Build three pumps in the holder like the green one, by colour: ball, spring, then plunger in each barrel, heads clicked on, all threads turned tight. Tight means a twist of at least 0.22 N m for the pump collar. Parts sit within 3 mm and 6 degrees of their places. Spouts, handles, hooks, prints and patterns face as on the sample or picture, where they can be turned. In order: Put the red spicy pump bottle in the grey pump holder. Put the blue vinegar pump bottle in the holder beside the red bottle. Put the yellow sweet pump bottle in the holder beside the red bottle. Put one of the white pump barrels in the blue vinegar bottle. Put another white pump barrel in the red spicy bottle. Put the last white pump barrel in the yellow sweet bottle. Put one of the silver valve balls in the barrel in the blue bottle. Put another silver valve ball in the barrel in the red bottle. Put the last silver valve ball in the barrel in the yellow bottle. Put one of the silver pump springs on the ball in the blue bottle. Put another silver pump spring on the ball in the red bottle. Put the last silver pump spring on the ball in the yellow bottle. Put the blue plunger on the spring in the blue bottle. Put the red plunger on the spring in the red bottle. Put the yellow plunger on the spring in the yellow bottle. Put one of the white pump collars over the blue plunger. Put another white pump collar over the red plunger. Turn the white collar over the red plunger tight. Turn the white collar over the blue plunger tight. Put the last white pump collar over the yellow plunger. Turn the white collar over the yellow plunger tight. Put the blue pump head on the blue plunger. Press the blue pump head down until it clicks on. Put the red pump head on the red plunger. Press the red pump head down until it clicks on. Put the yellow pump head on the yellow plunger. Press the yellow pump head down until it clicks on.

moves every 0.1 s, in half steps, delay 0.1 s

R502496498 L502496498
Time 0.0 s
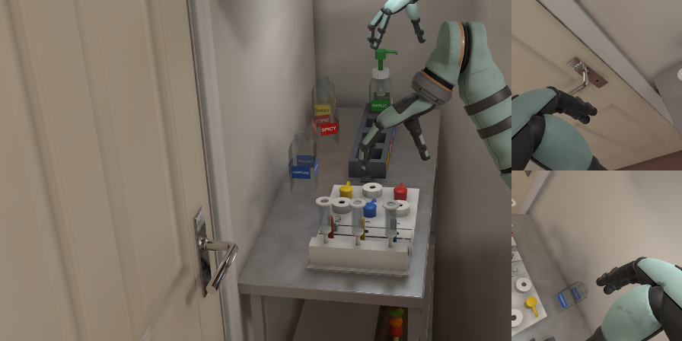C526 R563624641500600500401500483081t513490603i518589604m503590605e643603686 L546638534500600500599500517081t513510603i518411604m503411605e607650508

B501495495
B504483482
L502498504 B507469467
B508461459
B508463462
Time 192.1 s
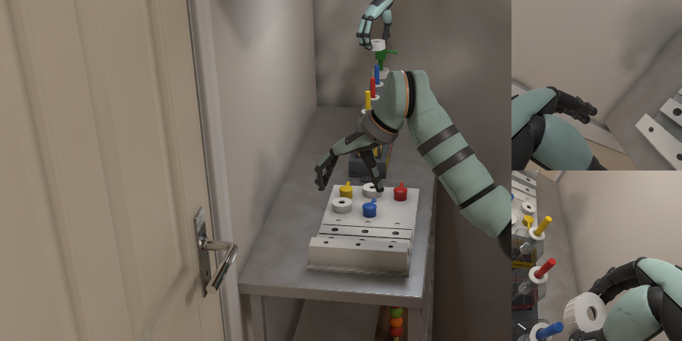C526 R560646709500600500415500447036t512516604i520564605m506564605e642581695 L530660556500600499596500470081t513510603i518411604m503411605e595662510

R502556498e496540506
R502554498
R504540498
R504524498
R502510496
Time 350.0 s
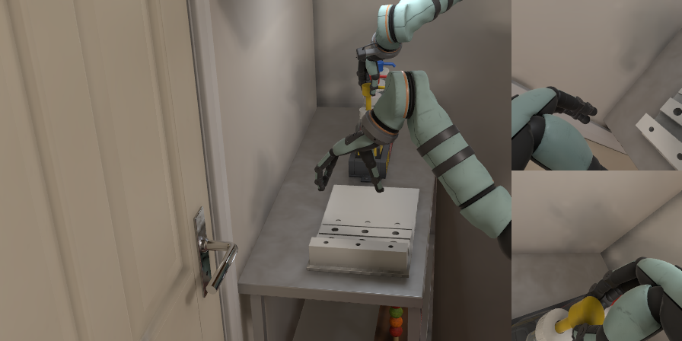C526 R552658665498600504470495595019t513523604i520555605m506553605e622599679 L531660555500600499596500470081t513510603i518411604m503411605e595663510

hold
hold
R502500500
R502496500t501520493i498487496m499492497
R502496500t500507498i499496499m500497499
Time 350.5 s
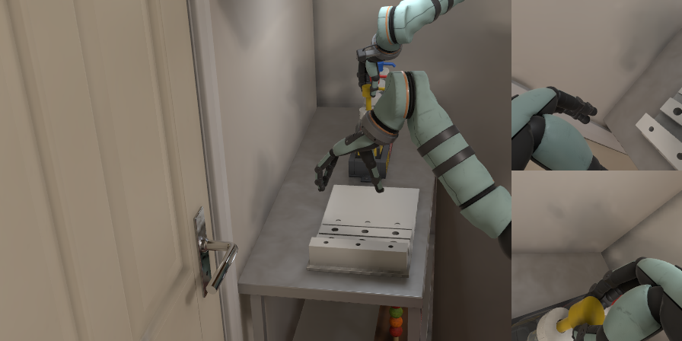C526 R551657665499600504470496595019t513523604i521555605m506554605e622599679 L530660555500600499596500470081t513510603i518411604m503411605e595663510

R504496500t500499500i500501500m500501500
Rt501499500
Rt501499500i500502500m500502500
Rt500498500i500502500m500502500
Rt500496500i500505500m500506500
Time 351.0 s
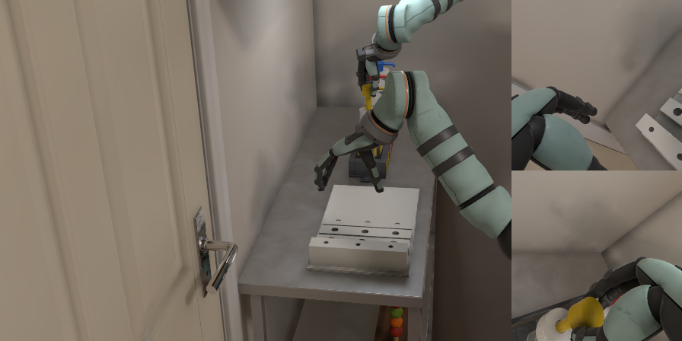C526 R551657665499600504470496595024t513520604i521558606m506556605e622598679 L530660555500600499596500470081t513510603i518411604m503411605e595663510

Ri499504500
Rt500499500i499502500
Rm500501500
hold
R502488500
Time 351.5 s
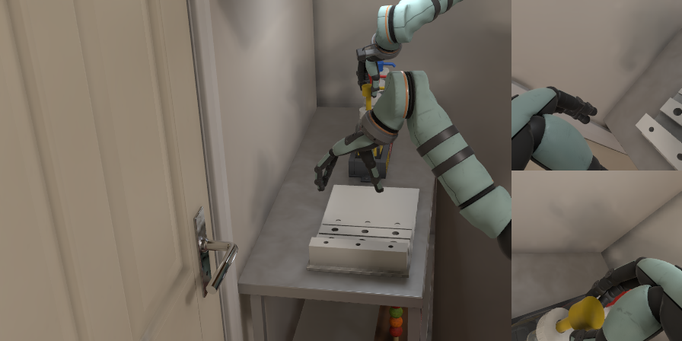C526 R551657665499600504470496595032t513517604i520561606m506561605e622598679 L530660555500600499596500470081t513510603i518411604m503411605e595663510

R502478500
R504470496
R507468490
R507476480504500502500
R508488470
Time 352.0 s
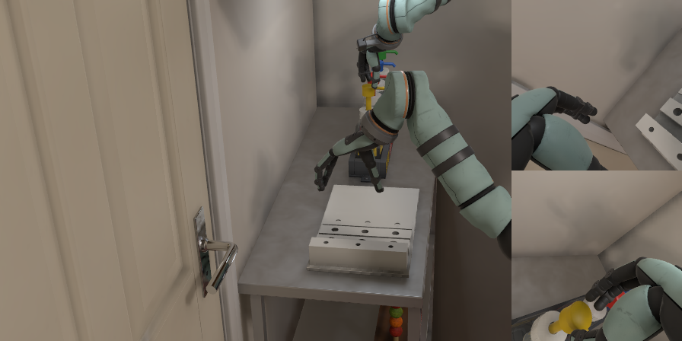C526 R552651662498600506470494595031t513517604i520561606m506561605e622594678 L530660556500600499596500470081t513510603i518411604m503411605e595663510

R507492478504500500500
R504496492
R502498500500500500500
hold
hold
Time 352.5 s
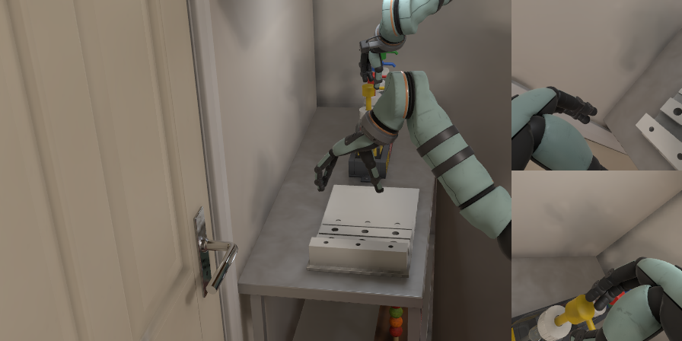C526 R552651660498600507470493595031t513517604i520561606m506561605e621593677 L530660556500600499596500470081t513510603i518411604m503411605e595663510

hold
R504502500
R504508498
R504508498
R502506500
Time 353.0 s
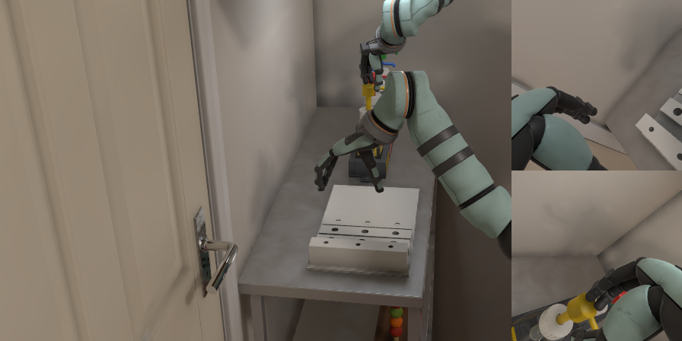C526 R552652660498600507470493595031t513517604i520561606m506561605e621594677 L530660555500600499596500470081t513510603i518411604m503411605e595663510

R502506502
R504508502
R504512500
R502518502
R502522502
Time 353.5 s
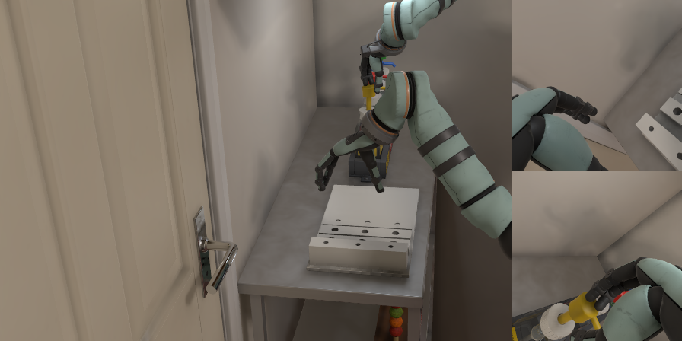C526 R552653660497600508470492595031t513517604i520562606m506561605e621595676 L531660555500600499596500470081t513510603i518411604m503411605e595662510

R504524502i500499500
R504530500
R504534502
hold
Rm499501502
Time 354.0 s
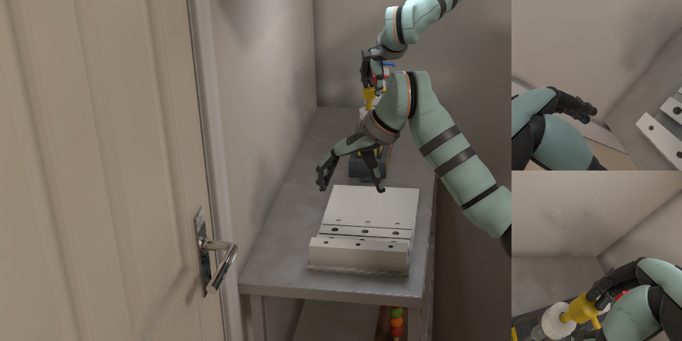C526 R552655660496600509470490595031t513517604i520561605m506560604e620596676 L531660555500600500596500470081t513510603i518411604m503411605e594662511

R502524502
Rm500501503
Ri501499500m500502503
R502520502
R498516502m500503503
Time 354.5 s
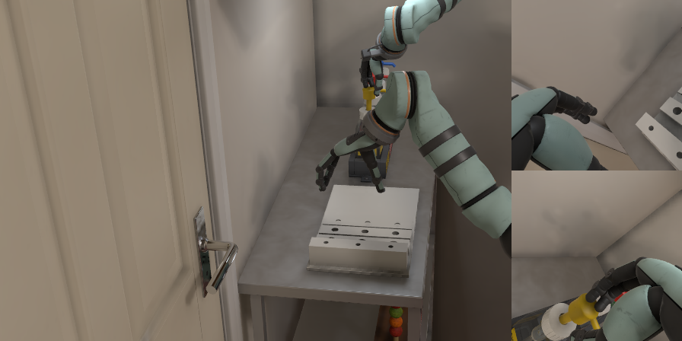C526 R552654660497600509470490595030t513517604i520560605m505559604e620596676 L531660555500600500596500470081t513510603i518411604m503411605e594662511

R496512502i501501501m500504503
R498510502
R500510502m500506503
Ri500502501m500506504
R508508498
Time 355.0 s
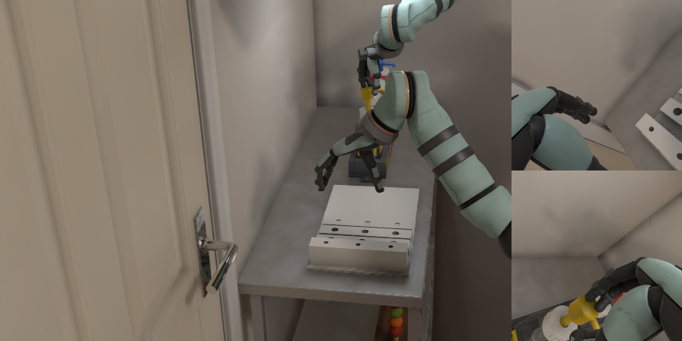C526 R551654661498600508470491595031t513517604i520561606m505560605e620596675 L531660555500600499596500470081t513510603i518411604m503411605e594662511

R510506499
R508504500m501505502
R506500500i500499499
R504498500m501503501
R504494500m501501500
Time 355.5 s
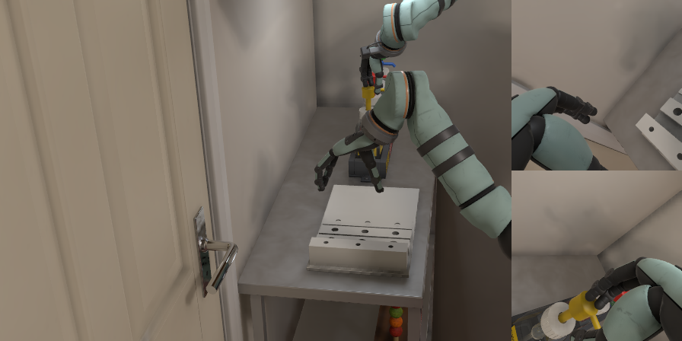C526 R552654660498600507470492595033t513517604i520561605m506564607e621595676 L530660555500600499596500470081t513510603i518411604m503411605e594663511

R510490499
R518488497t500497500i500503500m500502499
R531484492t500495500i500506500
R539482488m499502498
R528486494m499501499
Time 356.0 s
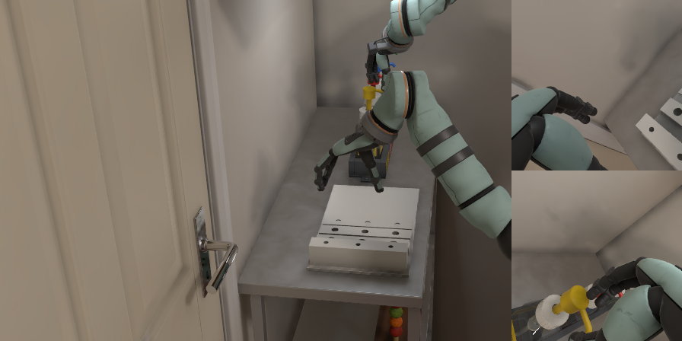C526 R559650658497600507470493595041t513513604i520566605m506566605e623591679 L530660555500600499596500470081t513510603i518411604m503411605e595663510

hold
hold
hold
R503504486496490498500
R504508472492478498500
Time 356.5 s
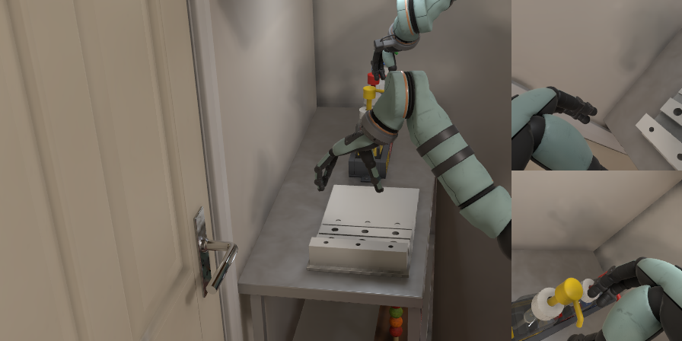C526 R559651657498600506467494594042t513513604i520567605m505567605e623591679 L530660556500600499596500470081t513510603i518411604m503411605e595663510

R504512472490476497500
R503516478492482498500
R505522488496490498500
R504524498
R506514502
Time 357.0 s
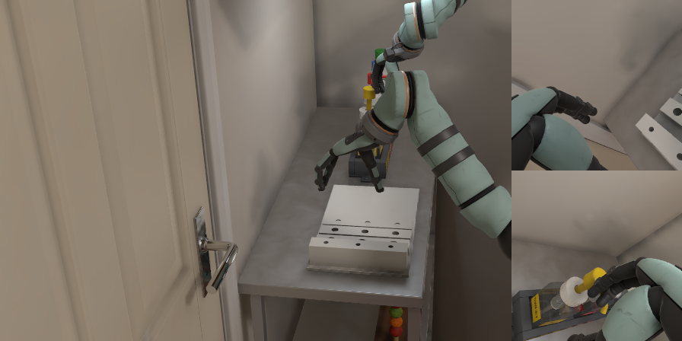C526 R560656652500600500454500589042t513513604i520567605m505567605e624596681 L530660555500600499596500470081t513510603i518411604m503411605e595663510

R508502506
R510498507
R510498507
R508498506
R506496504
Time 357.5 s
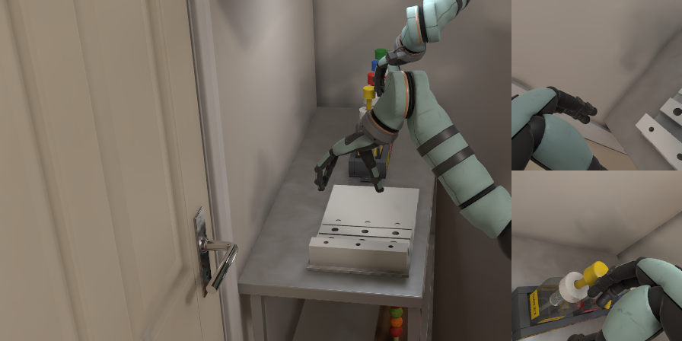C526 R561657654500600500455500589042t513513604i520567605m505567605e625596683 L530660555500600499596500470081t513510603i518411604m503411605e595663510

R504496502
hold
R500496498
R498494496
R500486496
R502478496
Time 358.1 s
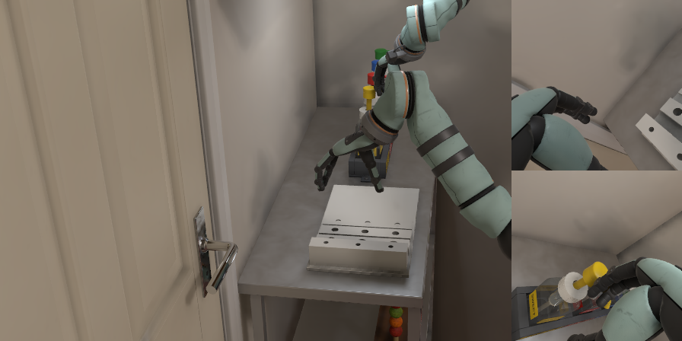C526 R561656653500600500455500589042t513513604i520567605m505567605e625595682 L530660555500600499596500470081t513510603i518411604m503411605e595663510

R504476502
R507478510
R511480521
R515480527
R511486521
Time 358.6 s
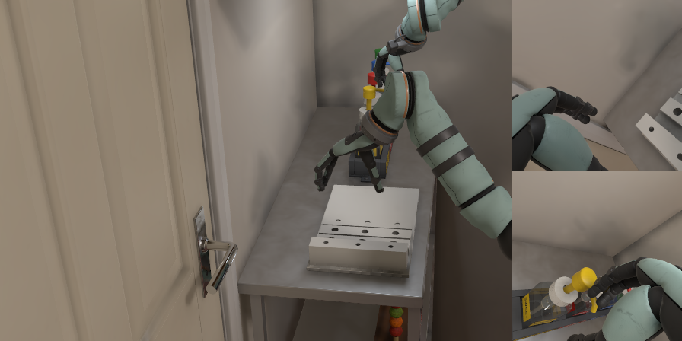C526 R562651657500600500455500589042t513513604i520567605m505567605e628592685 L530660555500600499596500470081t513510603i518411604m503411605e595663510

hold
hold
hold
hold
R512480503t500497500i500502500m500502500
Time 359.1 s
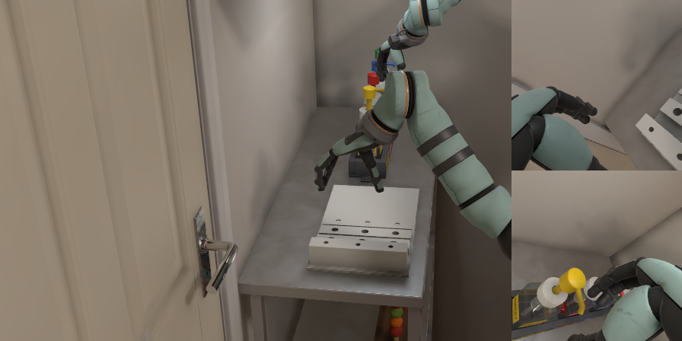C526 R563650658500600500455500589042t513513604i520567605m505567605e628592686 L530660555500600499596500470081t513510603i518411604m503411605e595663510

R526460509t500491500i500508500m500508500
R547452519t500486500i500513500m500513500
R567454528m500511500
R576456532
R578460532
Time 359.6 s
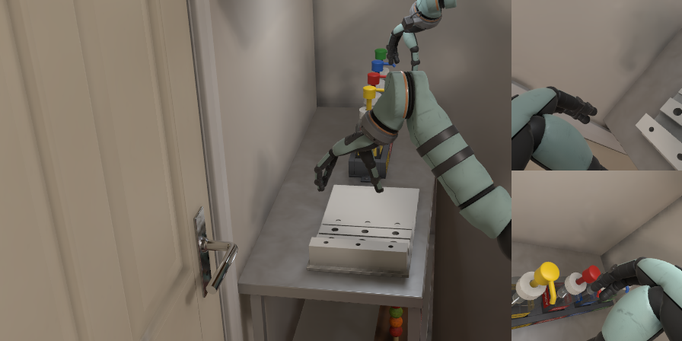C526 R576639664499600500454499589068t513499604i520580605m505580605e640582694 L530660555500600499596500470081t513510603i518411604m503411605e595663510

R578464532e570482540
R574468530e568486534
R561478525500500498500
R543486516
R524492509
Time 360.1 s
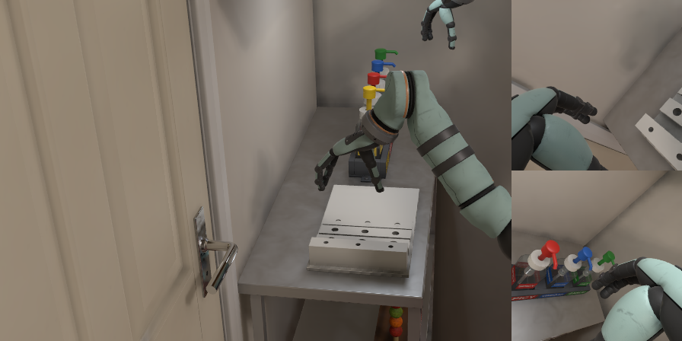C526 R593632671499600500454500589070t513498604i520580605m505580605e657578702 L531660556500600499596500470081t513510603i518411604m503411605e594663511

hold
hold
hold
R502498498
hold
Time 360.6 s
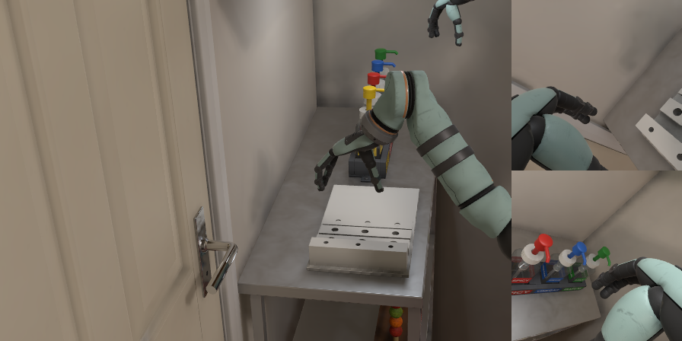C526 R594632671500600500454500589070t513498604i520580605m505580605e658577702 L530660556500600499596500470081t513510603i518411604m503411605e594663511

hold
R504498498
hold
hold
hold
hold
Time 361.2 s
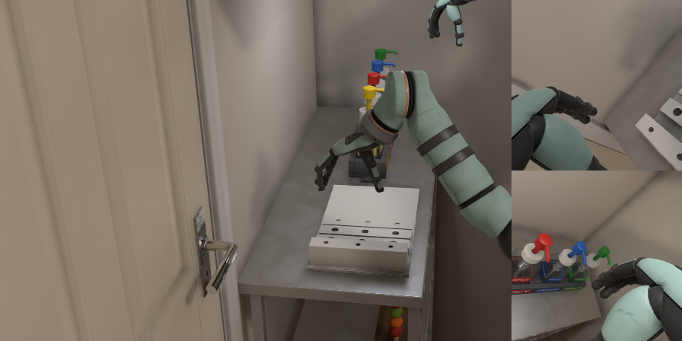C526 R594632671500600500454500589070t513498604i520580605m505580605e658577702 L530660556500600499596500470081t513510603i518411604m503411605e594663511

hold
hold
hold
hold
hold
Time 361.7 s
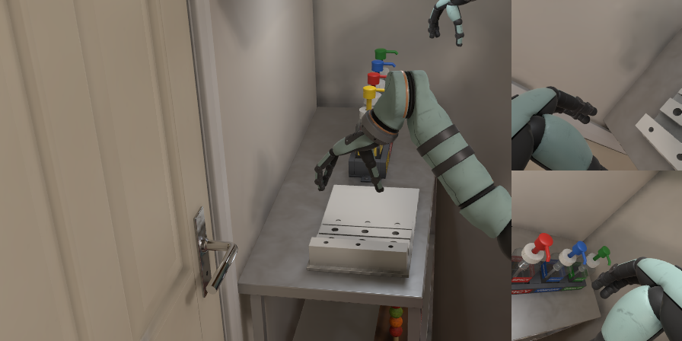C526 R594632671500600500454500589070t513498604i520580605m505580605e658577702 L530660556500600499596500470081t513510603i518411604m503411605e594663511

done
